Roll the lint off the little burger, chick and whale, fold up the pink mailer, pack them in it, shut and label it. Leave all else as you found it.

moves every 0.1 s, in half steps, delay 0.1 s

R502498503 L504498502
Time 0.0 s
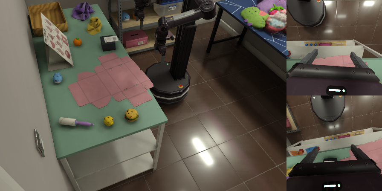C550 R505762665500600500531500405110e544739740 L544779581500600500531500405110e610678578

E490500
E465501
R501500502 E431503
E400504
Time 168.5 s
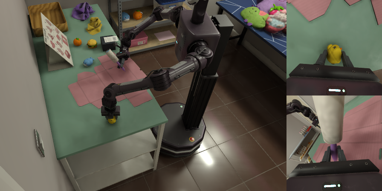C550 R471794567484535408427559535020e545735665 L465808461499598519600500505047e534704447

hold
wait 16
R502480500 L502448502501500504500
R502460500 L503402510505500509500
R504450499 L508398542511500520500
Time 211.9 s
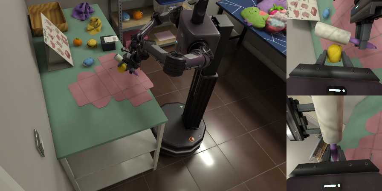C550 R495770531496521402437576519020e543741659 L478755524440576524578562498047e546674442

R492496525515480494500 L502498500453562520500
R481500534530462488500 L502500498451564519500e502478512
R474500539536454487500 L500500498451564519500
R477498533534456487500 L500500498453560520500
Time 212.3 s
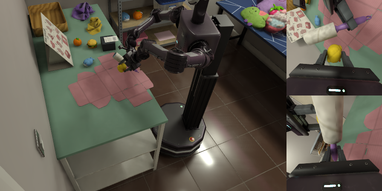C550 R493770538512532406438576518020e537736659 L479755524441577524558562447047e547671444

R495496493521474491500 L502498498472536512500
R513498453508490497500 L506498499491512505500
R512508455
R500514474 L504496499500500500500
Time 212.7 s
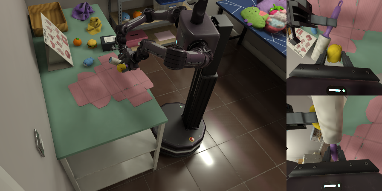C550 R491770537533544417440578518020e523732648 L478755524441577524533551421047e547668445

R494516485
R491516491
R487516506
R484518524
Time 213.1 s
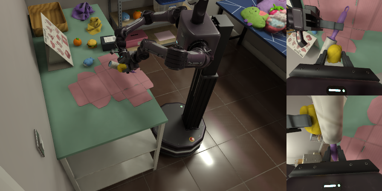C550 R490774533533544417440578518020e521733644 L478755524441577524533551421047e547668445

R494510540
R507504539498504502500 L504498503504494499500
R495512509485520506500 L504498503523468491500
R471524478472536512500 L502498500545442482500
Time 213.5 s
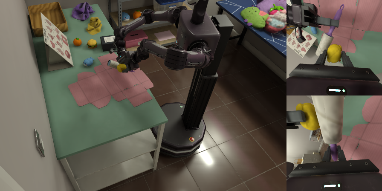C550 R488776539532544416439578518020e523732648 L478755524441577524534551421047e547668445

R459530462466544515500 L500500498556428478500
R459528464466544513500 L501500496558426476500e495522489
R475516478479530509500 L502498498560426476500
L502498498553430479500
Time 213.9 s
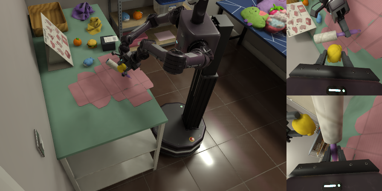C550 R481782534506528404438576518020e535744651 L478755524441577524568564464047e546673443

R500498498498502502500 L502498500532456488500
R502500500 L502498500511486495500
hold
L502498500500500500500
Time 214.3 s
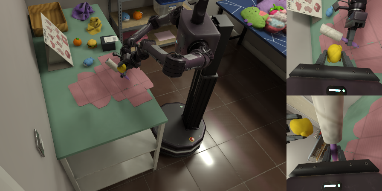C550 R479783533497521402437576518020e537746651 L478755524441577524580558514047e546676442

hold
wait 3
L504500499
hold
hold
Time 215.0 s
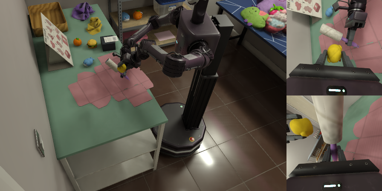C550 R479783533497521402437576518020e537746651 L478755524441577524580558514047e546676442

L502498500
hold
hold
hold
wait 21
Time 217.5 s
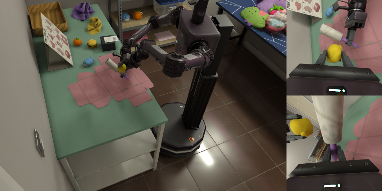C550 R479783533497521402437576518020e537746651 L478755524441577524580558514047e546676442

hold
hold
hold
hold
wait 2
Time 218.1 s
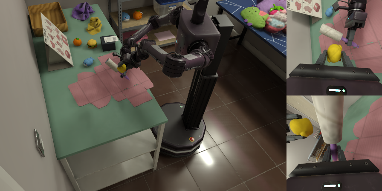C550 R479783533497521402437576518020e537746651 L478755524441577524580558514047e546676442

hold
hold
hold
hold
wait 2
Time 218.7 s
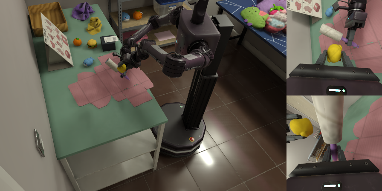C550 R479783533497521402437576518020e537746651 L478755524441577524580558514047e546676442

hold
hold
hold
hold
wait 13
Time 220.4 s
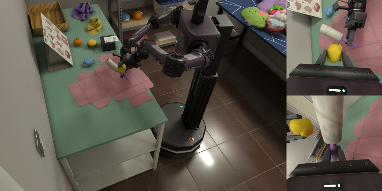C550 R479783533497521402437576518020e537746651 L478755524441577524580558514047e546676442

hold
hold
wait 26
R526488530502482500500
R550480562502462500500
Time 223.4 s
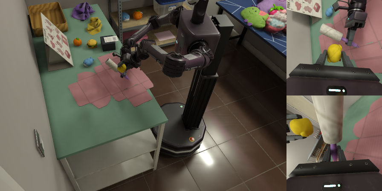C550 R480783533499521402437576517020e537746651 L478755524441577524580558514047e546676442

R558476575502454500500
R560476575500452500500
R560476577498452500500
R554476572498456500500
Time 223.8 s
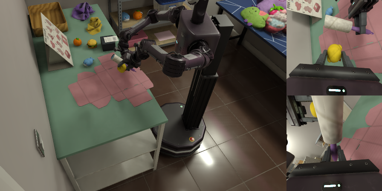C550 R492778549531522407434575496020e533736656 L478755524441577524580558514047e546676442

R532482545500472498500
R514492514500488498500
R506498501500496500500
hold
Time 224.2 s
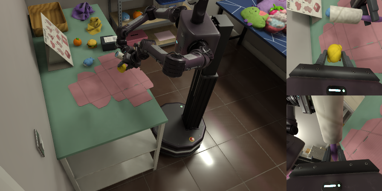C550 R497776557546521414437576485020e529729656 L478755524441577524580558514047e546676442

hold
hold
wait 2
B501498499
B504492495
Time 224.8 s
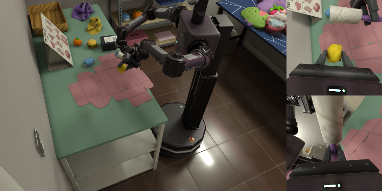C550 R497776557546521414436576485020e528729655 L478755524441577524580558514047e546676442

R502498500 B509483490
B513473485
B517464480
B521457476
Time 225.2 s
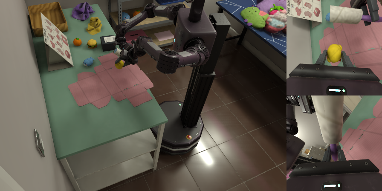C550 R492776568543522412436576487020e527729663 L472755535441577527581558512047e538676449

B524451472
B526447470
B527443468
B528441467
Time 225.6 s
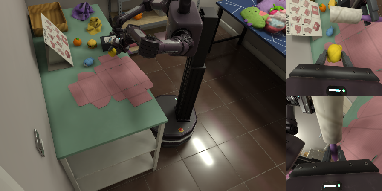C550 R481776599535522409435576493020e524729689 L458755568444577531582558504047e518676475

B528440466
B528440466
B527442467
B526446469
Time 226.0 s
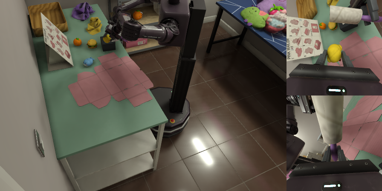C550 R471776637525521406435576500020e523729721 L445755609448577537582558496047e495676509

B523451472
B520457476
B517465480
B514473484
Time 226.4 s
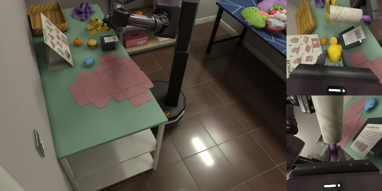C550 R466776667518521404435576505020e526729748 L438755641451577541581558489047e479676539

B510481489
B505490494
hold
hold
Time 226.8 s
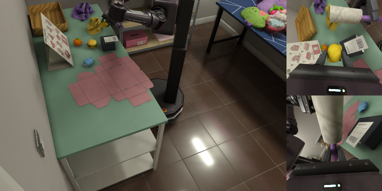C550 R465776678515521403435576507020e527729759 L436755652452577542581558487047e473676551

hold
hold
hold
hold
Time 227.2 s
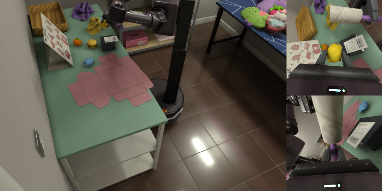C550 R465776676515521403435576507020e527729759 L436755651452577542581558487047e473676551

hold
hold
hold
hold
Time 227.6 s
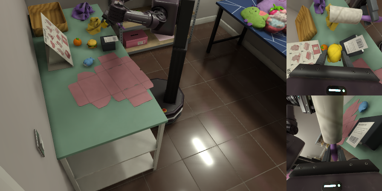C550 R465776677515521403435576507020e527729759 L436755652452577542581558487047e472676552

hold
hold
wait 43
L465526480510476488500
L429556461522452477500
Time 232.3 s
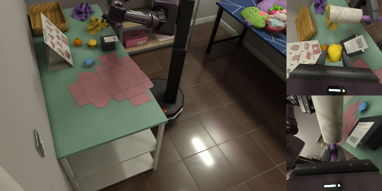C550 R465776677515521403435576507020e527729759 L436755652452577542581558487047e472676552

L415568452525444475500
L415566452525442474500
L417564453526442476500
L420564455526442478500
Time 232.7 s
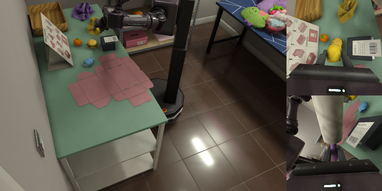C550 R465776677515521403435576507020e527729759 L419769643451579536587540530047e470687549

L420562455526442478500
L418564455526442478500e484544520
L420568457527442480500e484546524
L431574463525444483500e483554528
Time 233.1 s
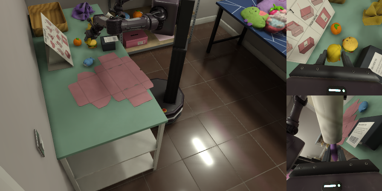C550 R465776677515522403435576507020e527729759 L400783633450581530569516571047e467697550

L456572476516462491500e487550525
L484566489507482496500e491544524
L497556496e492530522
L502546502e494526520
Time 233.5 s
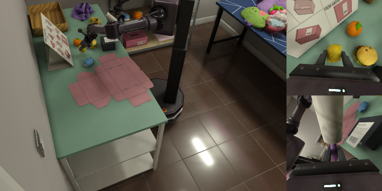C550 R465776677515521403435576507020e527729759 L389800627449582526546500589047e465707555

L502532502
L502518500500500500540
L502506500502500500540
L502500500500500500540
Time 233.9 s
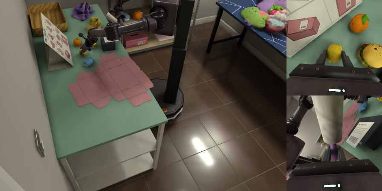C550 R465776677515521403435576507020e527729759 L389808627449582526545500589047e464711557

L502498498500500500540
L502498500500500500530
hold
hold
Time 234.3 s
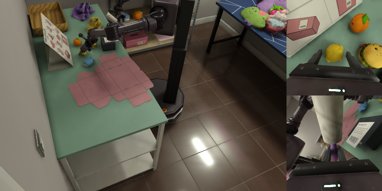C550 R465776677515521403435576507020e527729759 L389808627449582526545500589080e464711557

hold
hold
hold
hold
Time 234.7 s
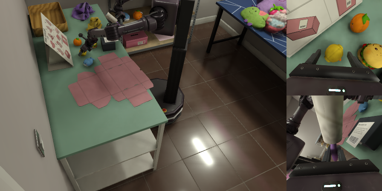C550 R465776677515521403435576507020e527729759 L389808627449582526545500589089e464711557

hold
L504494497
L513476493
L524454489
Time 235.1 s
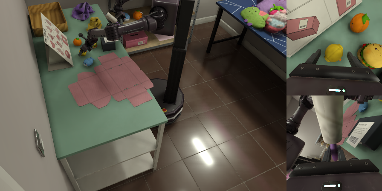C550 R465776677515521403435576507020e527729759 L389808627449582526545500589089e464711557

L528444486
L527444484500500500511
L528440486
L526432487
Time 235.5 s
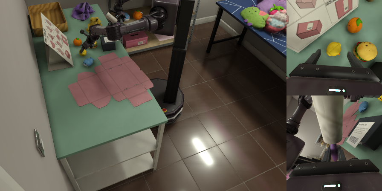C550 R465776677515521403435576507020e527729759 L395797625449582526545500589089e467706550

L524428487e516462476
L522434489e515468481
L515458493e508482490
L505486497500500500500
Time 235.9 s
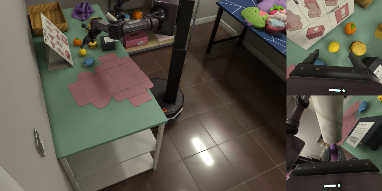C550 R465776677515521403435576507020e527729759 L399784622449582526545500589100e471698543

hold
hold
hold
L504498499
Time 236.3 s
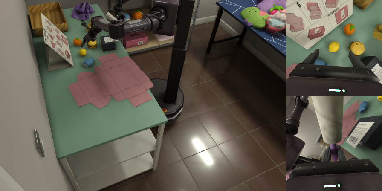C550 R465776677515521403435576507020e527729759 L400780622449582526545500589100e472698542

hold
hold
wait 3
L502498502
hold
